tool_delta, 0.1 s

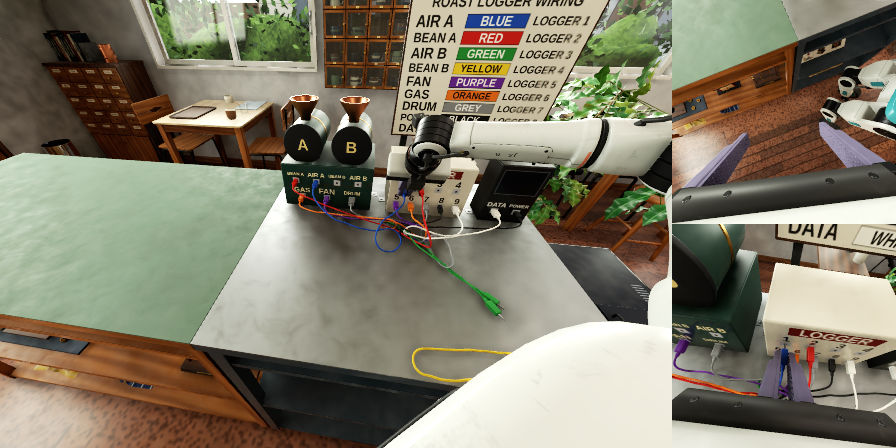R 194 355 567, 9 79 60, 99 0 -15, 12. L -468 281 -50, 10 97 24, 93 0 -36, 128. Base. Head -29 40. Camera 1302, 0 64 76, 100 0 0

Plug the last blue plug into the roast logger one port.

R503500502500500500488 L500500500 B500500500
